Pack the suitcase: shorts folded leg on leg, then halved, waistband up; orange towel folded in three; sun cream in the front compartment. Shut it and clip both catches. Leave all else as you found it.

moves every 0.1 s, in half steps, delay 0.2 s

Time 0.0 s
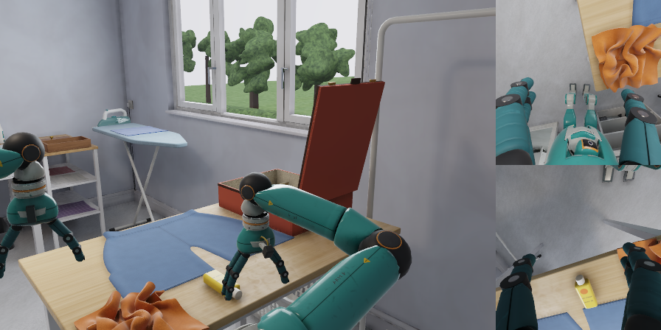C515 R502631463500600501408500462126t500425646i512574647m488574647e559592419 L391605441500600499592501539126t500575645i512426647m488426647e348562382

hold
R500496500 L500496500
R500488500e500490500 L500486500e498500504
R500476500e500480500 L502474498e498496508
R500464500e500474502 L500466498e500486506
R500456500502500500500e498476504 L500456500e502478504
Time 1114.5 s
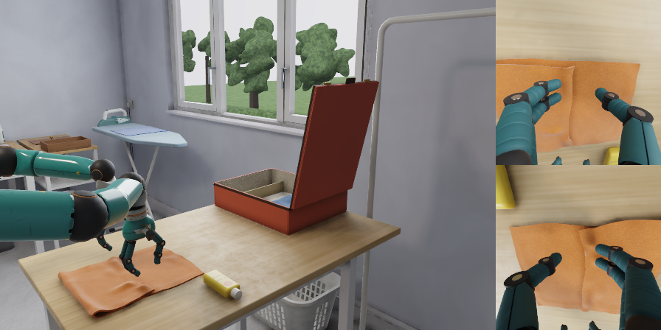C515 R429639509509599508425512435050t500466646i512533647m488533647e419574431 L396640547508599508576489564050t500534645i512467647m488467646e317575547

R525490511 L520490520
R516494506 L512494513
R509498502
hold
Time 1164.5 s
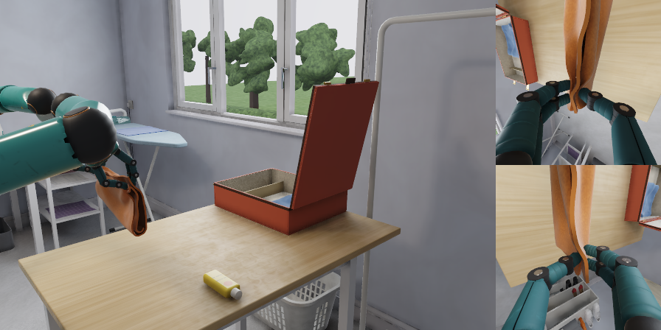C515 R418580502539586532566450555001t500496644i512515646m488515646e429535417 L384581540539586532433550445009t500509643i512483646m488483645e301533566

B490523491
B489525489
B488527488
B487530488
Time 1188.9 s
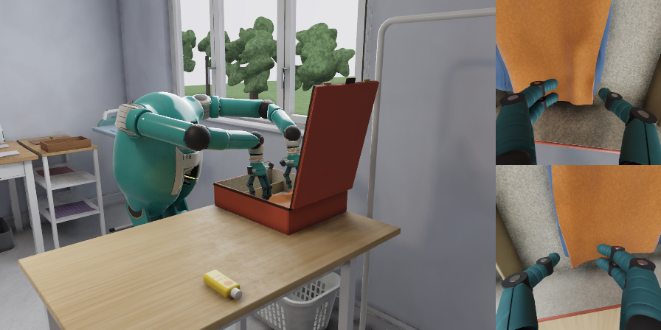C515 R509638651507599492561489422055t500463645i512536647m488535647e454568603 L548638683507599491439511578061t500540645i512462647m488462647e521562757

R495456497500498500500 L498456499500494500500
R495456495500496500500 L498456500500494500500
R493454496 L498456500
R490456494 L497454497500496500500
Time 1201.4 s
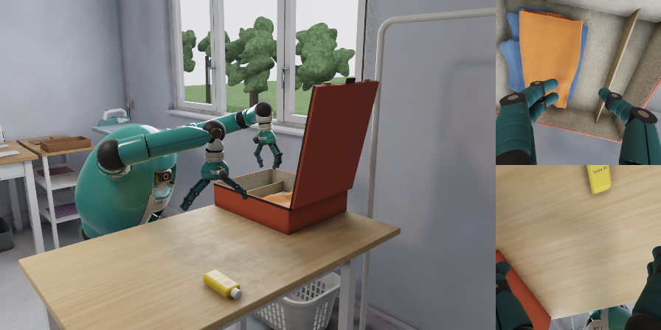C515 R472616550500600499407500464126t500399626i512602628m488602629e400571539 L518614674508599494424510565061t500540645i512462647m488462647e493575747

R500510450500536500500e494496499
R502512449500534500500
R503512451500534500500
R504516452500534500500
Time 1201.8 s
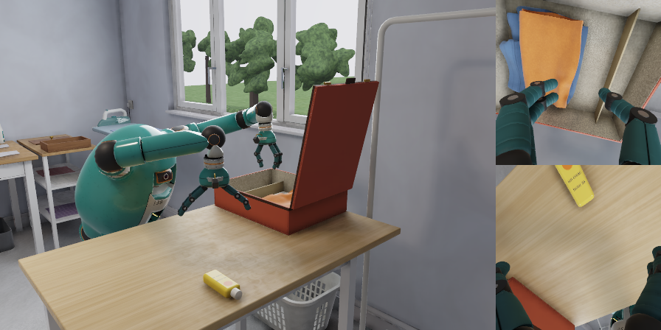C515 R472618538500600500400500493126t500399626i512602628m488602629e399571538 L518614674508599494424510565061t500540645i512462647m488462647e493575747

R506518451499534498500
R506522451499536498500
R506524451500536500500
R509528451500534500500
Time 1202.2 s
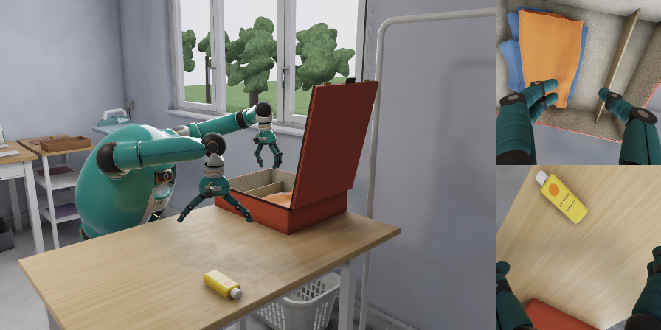C515 R473622527500600500402500520126t500399626i512602628m488602629e400573538 L518614674508599494424510565061t500540645i512462647m488462647e493575747

R510530453499534498500
R510530453497534500500
R510530453498534501500
R510528458500530500500
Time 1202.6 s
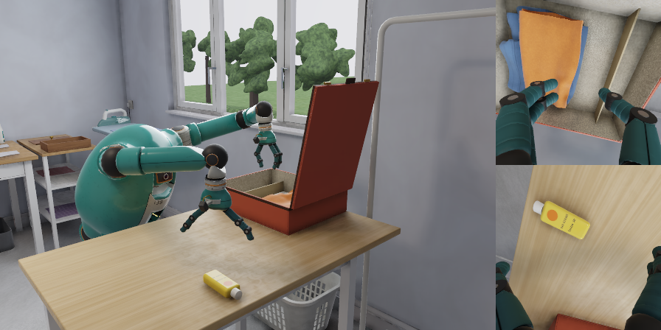C515 R475629516500600500411500545126t500399626i512602628m488602629e404577539 L518614674508599494424510565061t500540645i512462647m488462647e493575747

R509524467499524498500
R506518476499518498500
R503510485499510498500
R502504493500504500500
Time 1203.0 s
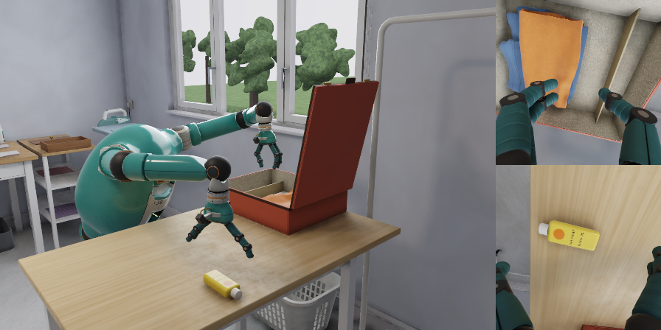C515 R477634509500600500420500560126t500399626i512602628m488602629e409580540 L518614674508599494424510565061t500540645i512462647m488462647e493575747

hold
hold
hold
R502506496498504501500t500505505i500494504m500494504
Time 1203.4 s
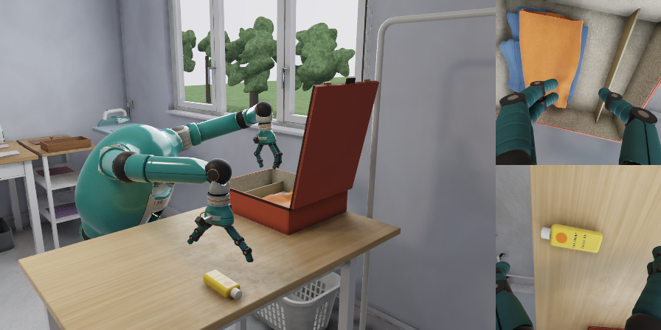C515 R477634509500600500420500560126t500399626i512602628m488602629e410580541 L518614674508599494424510565061t500540645i512462647m488462647e493575747

R502512493498508501500
R505522491500512500500i500494503m500494503
R507528489499516498500t500501500i500499500m500499500
R505530491499516498500t500507504i500495503m500496503
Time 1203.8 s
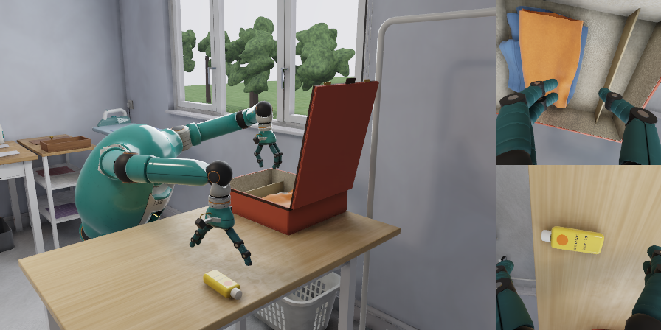C515 R478638507500600500425500566126t500403630i512595633m488595633e412581541 L518614674508599494424510565061t500540645i512462647m488462647e493575747

R502532490500516500500t500503502i500498501m500498501
R502534493500516500500t500505504i500495504m500494504
R503536495500514500500t500510506i500490506m500489506
R502538496500508500500t500499499i500501499m500501499
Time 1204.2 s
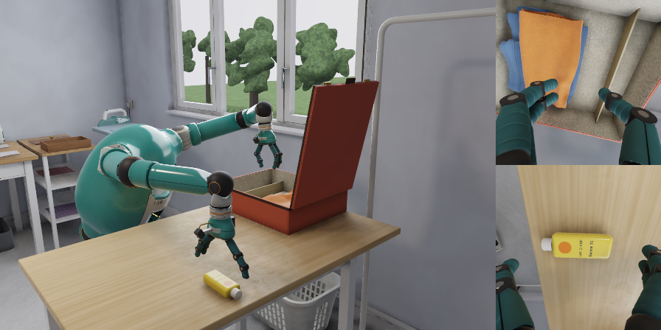C515 R479644505500600500433500574126t500407633i512592635m488592635e413585542 L518614674508599494424510565061t500540645i512462647m488462647e493575747

R502538499499504498500
R502536499499504498500
R500532497500504500500t500497499
R502526499
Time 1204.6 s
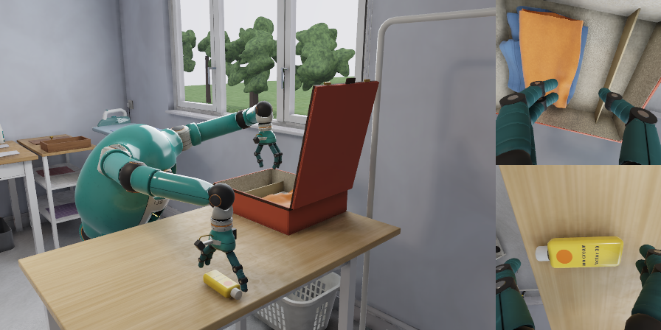C515 R479652505500600499436501577126t500407633i512592635m488592635e414589542 L518614674508599494424510565061t500540645i512462647m488462647e493575747

R500518500
R500508500
hold
hold
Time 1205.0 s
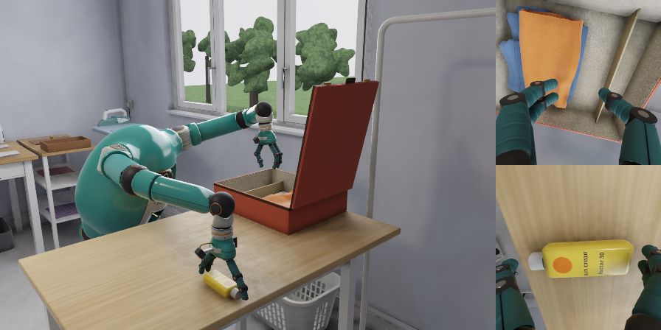C515 R479656505500600499437500578126t500406633i512593634m488593634e415591542 L518614674508599494424510565061t500540645i512462647m488462647e493575747

R500502500t500504504i500495504m500495504
R500504500t500512509i500487509m500488509
R501506502t500514509i500488508
Rt500515509i500487508m500486508
R500502500500502500500t500512506i500501500m500498501
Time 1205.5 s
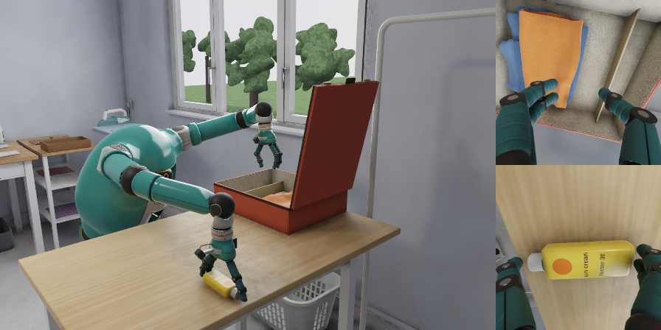C515 R479657505500600499437500578126t500415640i512584641m488585641e415591542 L518614674508599494424510565061t500540645i512462647m488462647e493575747

Rt500500499i500499500m500497501
Rt500502500i500496501m500495502
Ri500493503m500492503
Rt500502502i500496502m500494503
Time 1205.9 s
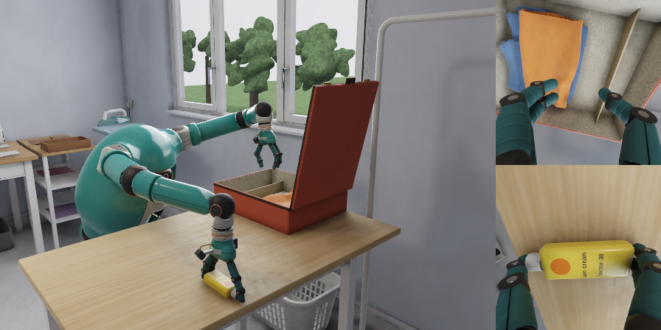C515 R479657505500600499438501578126t500420642i512581642m488581642e415591542 L518614674508599494424510565061t500540645i512462647m488462647e493575747

Rt500503502m500496502
Rt500504502i500498501m500498502
hold
Ri500498501m500496502
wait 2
R500498500
R500492500
R501484502
R500478503t500505502i500497501m500495502
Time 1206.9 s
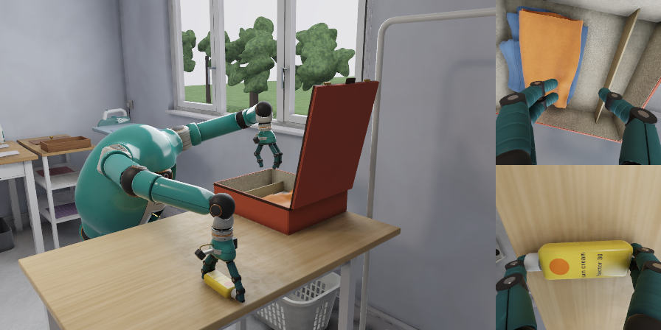C515 R479657505500600499438500578126t500420642i512580643m488580643e415591542 L518614674508599494424510565061t500540645i512462647m488462647e493575747

R500476503t500505503i500496502m500495502
R500476503t500506503i500496502m500495502
R500478503t500507503i500495503m500494503
R500480503t500508503i500493503m500493503
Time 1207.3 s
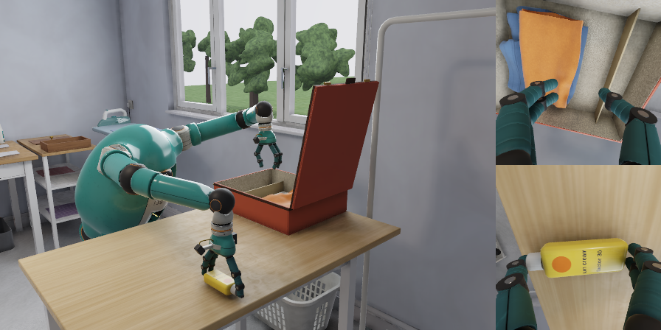C515 R479652505500600499438501578126t500422643i512578643m488578644e414589542 L518614674508599494424510565061t500540645i512462647m488462647e493575747

R500486500t500509504i500492504m500491504
R500490500t500511504i500490504m500490504
Rt500512504i500490504m500489504
Rt500514505i500489504m500488505
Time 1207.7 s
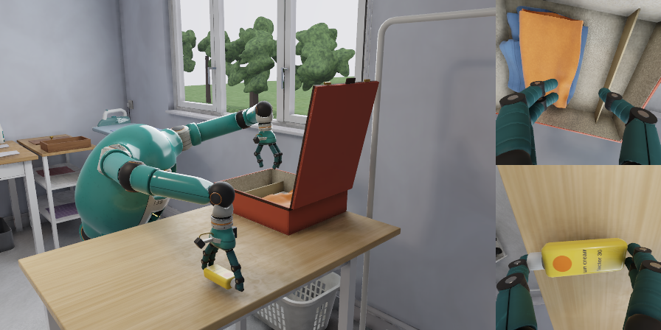C515 R479649506500600499438501578126t500422644i512578644m488578644e414587542 L518614674508599494424510565061t500540645i512462647m488462647e493575747

R500498500
Rt500515506i500487505m500486505
Rt500517506
hold
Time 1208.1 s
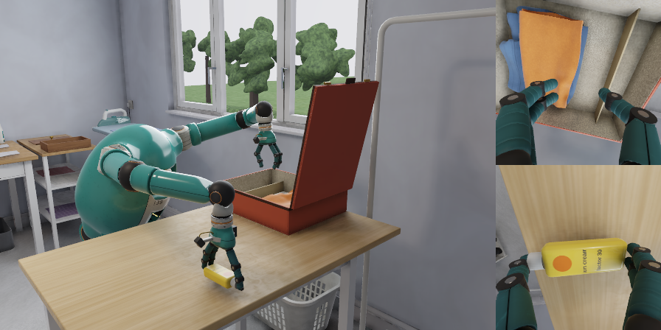C515 R479648506500600499438500578126t500423644i512578644m488578645e414587542 L518614674508599494424510565061t500540645i512462647m488462647e493575747

R499498508500496500500 L500498503
R498492525500492500500 L500496510499498498500
R496486542500488500500 L500494518
R496480561500484500500e469474487 L499494527497496497500
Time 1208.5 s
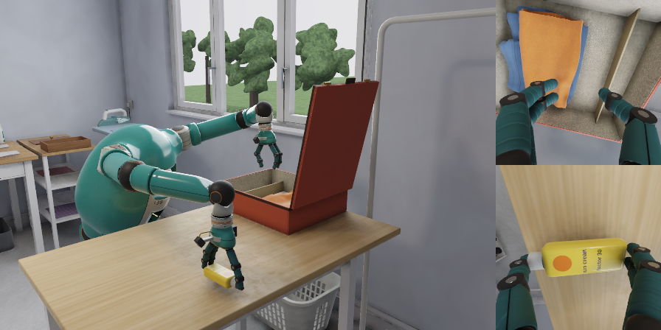C515 R479648508500600499435501576126t500423644i512578644m488578645e412586541 L519613674508599493424511564061t500540645i512462647m488462647e493575748

R495478572503482500500 L501492533497494497500
R494478575503480500500 L501492536497494497500
R496480573501478502500 L499494537497494497500
R496478573501480502500 L501494538497494497500
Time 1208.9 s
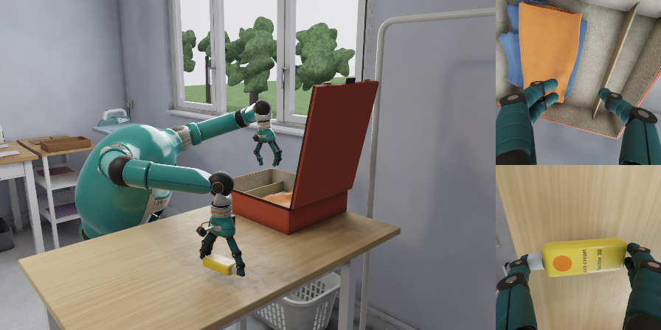C515 R478644523500600500426500567126t500423644i512578644m488578645e405581538 L519612681511599492422514561061t500540645i512462647m488462647e490574755

R496476573502480499500 L500492541496494495500
R496478573502480499500 L499492543496492495500
R498482557501484502500 L500494534
R500492528 L500498516500498500500
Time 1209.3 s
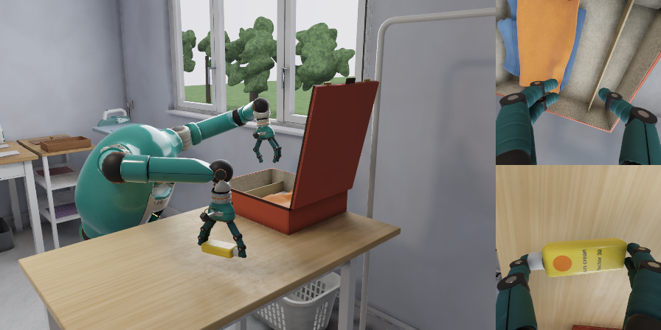C515 R477639537501600499417501556126t500423644i512578644m488578645e402579538 L519610689514598490420517557061t500540645i512462647m488462647e485573763

hold
L502500499
R499498498
R500492516500496500500 L502496512499498498500
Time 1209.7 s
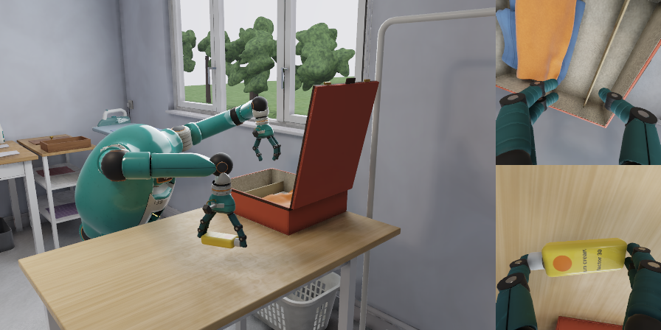C515 R477638543500600500414500552126t500423644i512578644m488578645e403578538 L519610692515598490419518556061t500540645i512462647m488462647e484573765

R499484545502488499500 L501494530499494496500
R499478568502480499500 L500492544499492496500
R497476572500480500500e508484506 L498492548497492497500
R499476574500480500500e516482510 L500494547496492495500
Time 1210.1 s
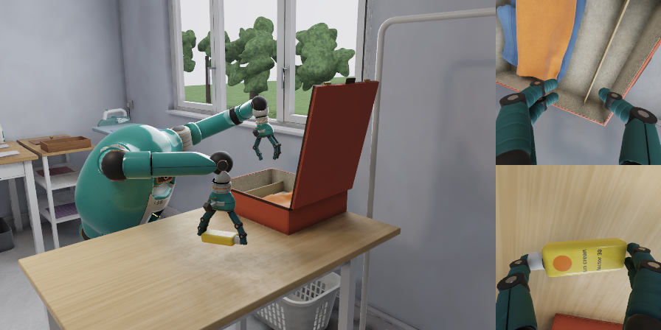C515 R477636549500600501411500546126t500423644i512578644m488578645e403577538 L519609696517598490418520553061t500540645i512462647m488462647e481573770

R499478574500480500500e519488510 L500496547496492495500
R500482575501480502500e522494511 L499496545497492497500
R500480575501478502500e527490514 L499494545497492497500
R502482574500480500500e528490515 L499496545499492496500
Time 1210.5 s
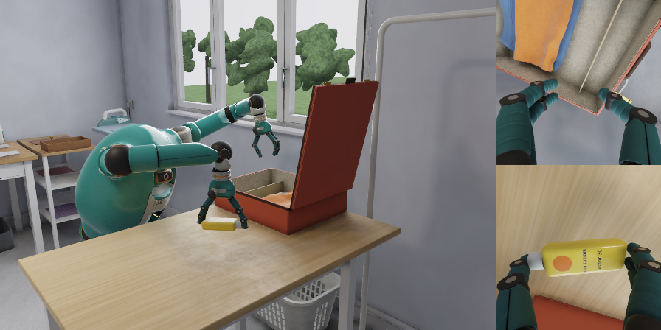C515 R477631568500600500405500530126t500423644i512578644m488578645e407574541 L519608708521597489415524547061t500540645i512462647m488462647e473572778

R502482574502480499500e530490517 L499496543499492496500
R503484576501480502500 L498496541497494497500
R504484574500480500500 L498496538497494497500
R506484573500480500500 L497498537499494496500
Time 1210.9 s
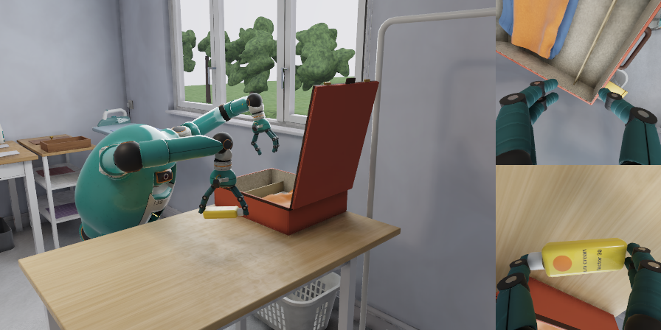C515 R477627582500600500401500516126t500423644i512578644m488578645e414572545 L519607716524596489413527542061t500540645i512462647m488462647e465570784

R506484573500480500500 L497498537499494496500
R507486575500482500500 L498498535497494497500
R508486576502482499500 L497500537497496497500
R508484576503480500500e540484539 L495498535499496496500
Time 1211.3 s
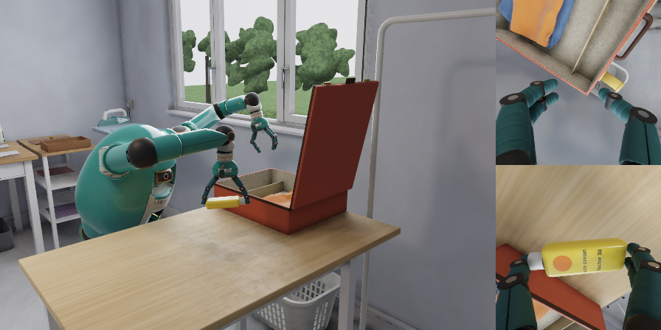C515 R478624599500600500400500501126t500423644i512578644m488578645e423571551 L518606724528595488412530538061t500540645i512462647m488462647e457569789

R510484575501480502500e541484544 L495498535499494496500
R510486575500482500500 L497498534499494496500
R510488575500482500500 L497500534499496496500
R511486576500480500500 L497498534499496496500
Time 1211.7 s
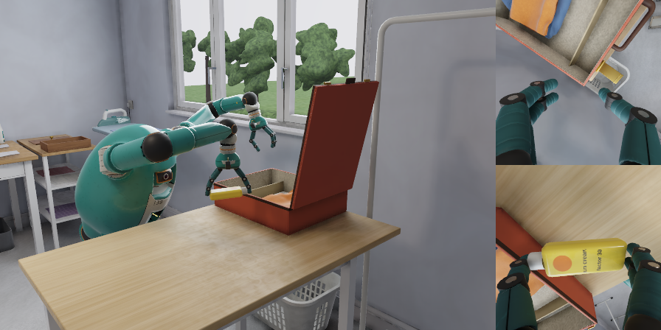C515 R480621617500600500401500485126t500423644i512578644m488578645e433568561 L517606733531594488412533534061t500540645i512462647m488462647e449568793

R513486575502480499500 L497498531497494497500
R513488575502482499500 L496500529497494497500
R513492575500482500500 L496500529499496496500
R513492575500482500500 L496500529500496497500
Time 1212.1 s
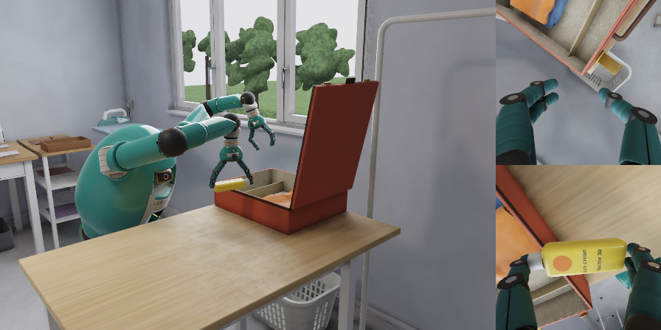C515 R483618634500600501404500471126t500423644i512578644m488578645e441567573 L517606740535593488412536530061t500540645i512462647m488462647e441567795

R513492575500480497500 L496500527499494496500
R513494575500480497500 L496498524499494496500
R513494575500482500500 L495498522497496497500
R514496574500482500500 L497500521497496497500e481508508
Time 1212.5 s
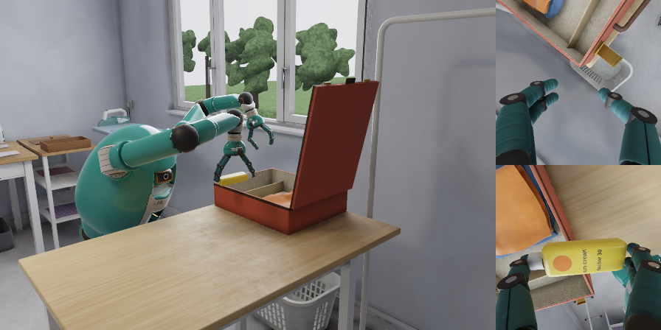C515 R486617649501600500409501458126t500423644i512578644m488578645e448567587 L516606745538592489412539527061t500540645i512462647m488462647e435566796

R514498574500484500500 L495500519e484506506
R514502574502486499500 L496500517500498497500
R514506574502486499500 L496500517
R514508574502488499500 L496500514500498500500
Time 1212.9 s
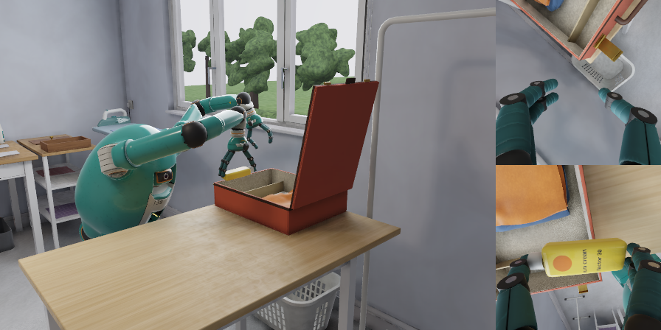C515 R489616665500600500415500447126t500423644i512578644m488578645e452567603 L515605749539591489412541524061t500540645i512462647m488462647e431567797

R516512575500488500500 L497500513
R516514570499488498500 L497500513499498498500
R514514561500490497500 L498500510
R510510549502492499500 L497500505
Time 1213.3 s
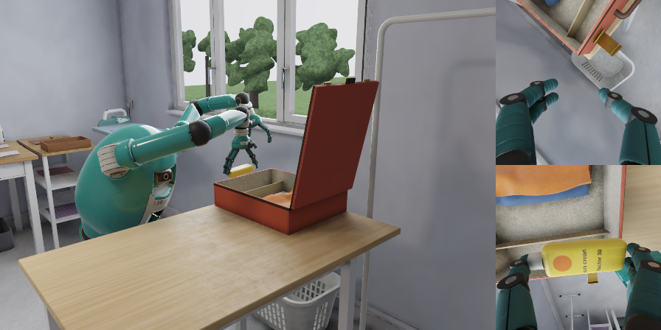C515 R492619682500600500421500439126t500423644i512578644m488578645e453569621 L515605752540591490412542523061t500540645i512462647m488462647e428567798

R507506536 L498500504
R505504522500498500500
hold
hold
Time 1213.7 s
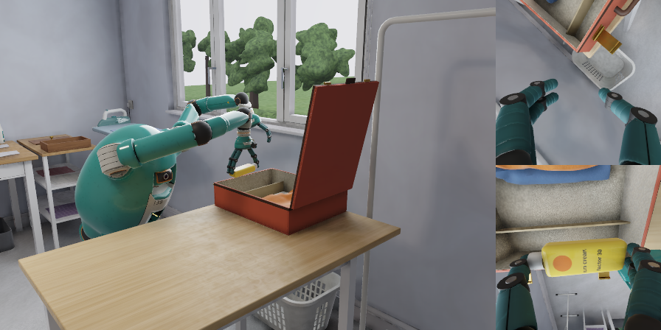C515 R494621692500600500424500435126t500423644i512578644m488578645e452571631 L514606754541591489412542522061t500540645i512462647m488462647e427567798

hold
hold
hold
R501498502
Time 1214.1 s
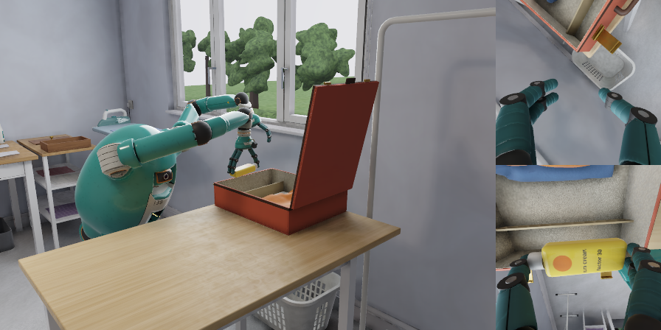C515 R494621692500600500424500435126t500423644i512578644m488578645e452571631 L514605754541591489412542522061t500540645i512462647m488462647e427567798

hold
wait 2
R500508500
R501516502
R501528502
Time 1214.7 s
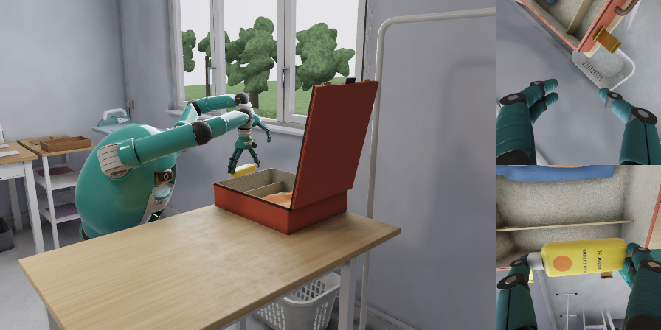C515 R494622692500600500424500435126t500423644i512578644m488578645e452571631 L514605754541591489412542522061t500540645i512462647m488462647e427567798

R500534500
R497538500
R500536500
R500536500
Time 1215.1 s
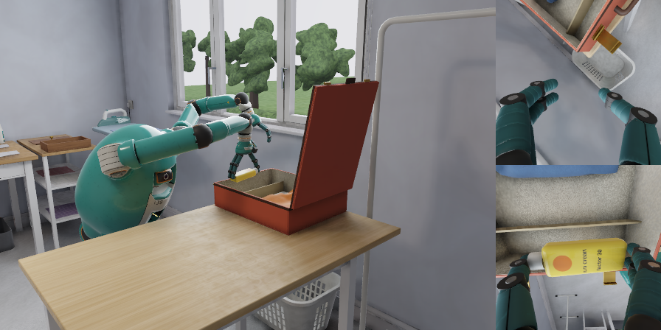C515 R494629692500600500424500435126t500423644i512578644m488578645e453575630 L514605754541591489412542522061t500540645i512462647m488462647e427567798

R500538500500498500500
R500538500
R498536501
R498536501
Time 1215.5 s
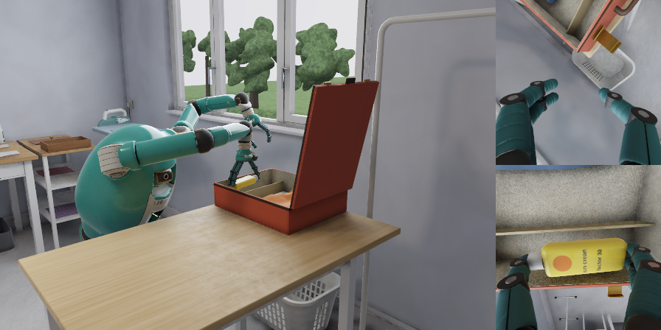C515 R495637692500600500425500434126t500423644i512578644m488578645e454580630 L514605754541591489412542522061t500540645i512462647m488462647e427567798

R500536500
R500534500
R501528502
R500520500
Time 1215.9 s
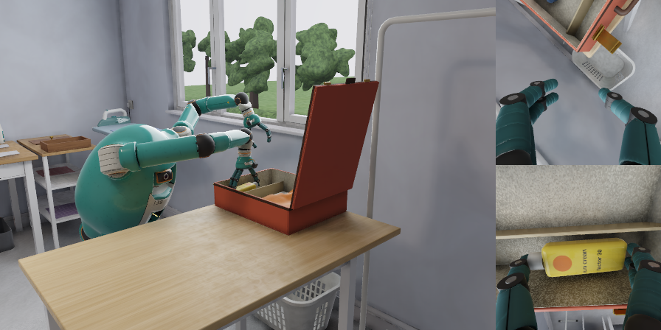C515 R494645693500600500425500434126t500423644i512578644m488578645e455584630 L514605754541591489412542522061t500540645i512462647m488462647e427567798

R500514500
R500508500
hold
hold
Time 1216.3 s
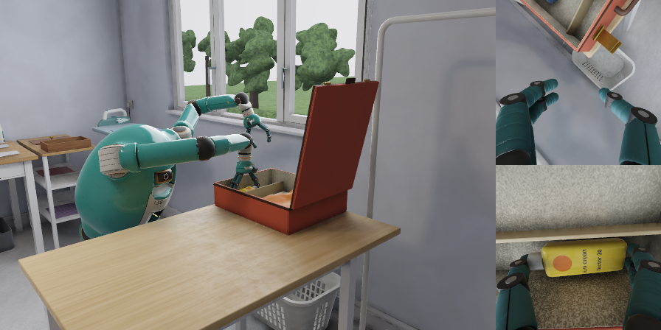C515 R495649693500600500425500434126t500423644i512578644m488578645e455586630 L514605754541591489412542522061t500540645i512462647m488462647e427567798

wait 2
R500502500
R500506500
R500506500
R500506500
R500506500
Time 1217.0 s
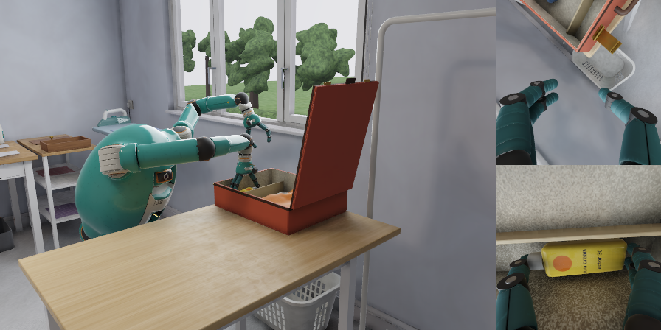C515 R495650693500600500425500434126t500423644i512578644m488578645e455586630 L514605754541591489412542522061t500540645i512462647m488462647e427567798

R500506500
R500506500
R500506500
R500498500
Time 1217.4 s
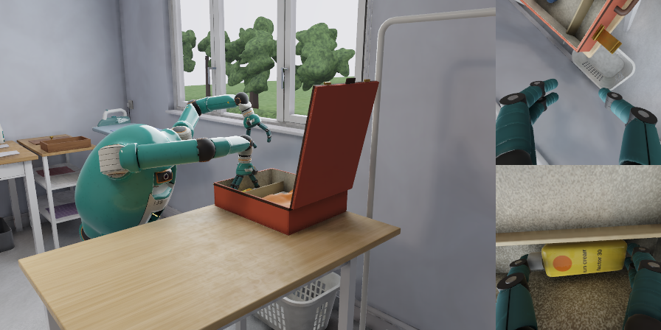C515 R495651693500600500424500434126t500423644i512578644m488578645e455587630 L514605754541591489412542522061t500540645i512462647m488462647e427567798

R500498500
hold
hold
hold
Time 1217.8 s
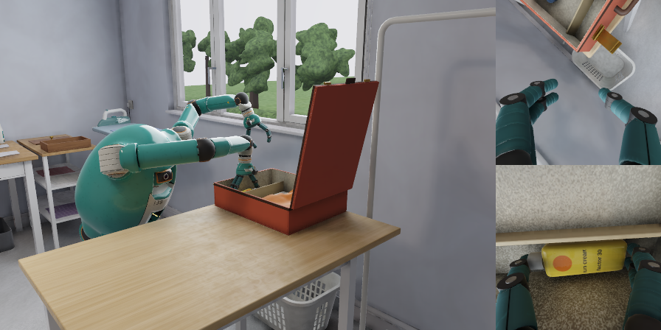C515 R495651693500600500425500434126t500423644i512578644m488578645e455587630 L514606754541591489412542522061t500540645i512462647m488462647e427567798

hold
Rt500513505i500489504m500490504
Rt500505502i500496502m500496502
Rt500499500i500501500m500501500
Rt500498499i500502499m500502499
Rt500497498i500502498m500502498
Rt500496497i500504497m500503497
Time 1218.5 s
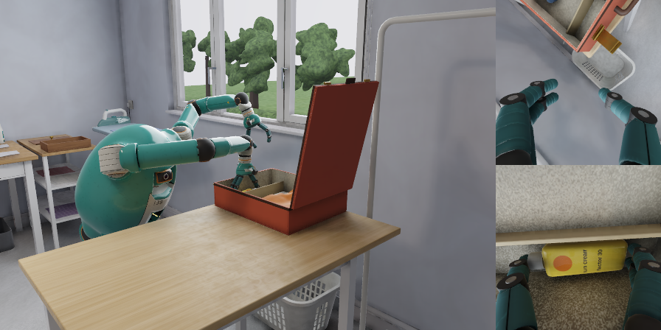C515 R495651693500600500424500434126t500421643i512580644m488580644e455587630 L514605754541591489412542522061t500540645i512462647m488462647e427567798

Rt500489493i500510493m500510493
Ri500508495m500508495
Rm500506496
hold
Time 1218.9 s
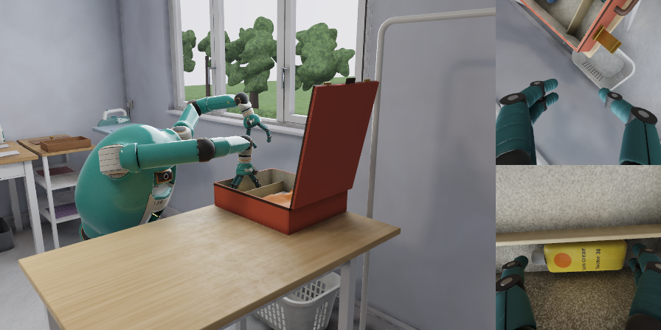C515 R495651693500600500425500434126t500412638i512587638m488587639e455587630 L514605754541591489412542522061t500540645i512462647m488462647e427567798

Rm500501499
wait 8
R500490500
R500476500
R500460500
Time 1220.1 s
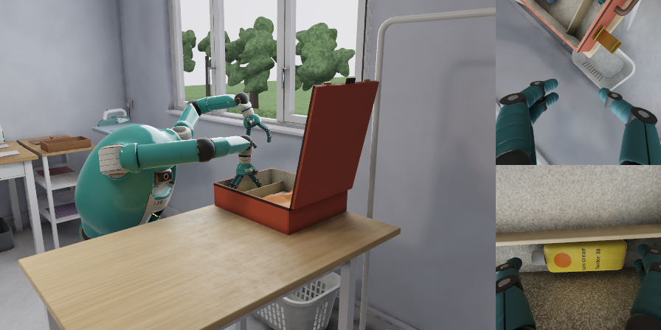C515 R495651693500600500425500434126t500409636i512589638m488589637e455587630 L514605754541591489412542522061t500540645i512462647m488462647e427567798

R502448499
R500444497
R502442499
R502442499
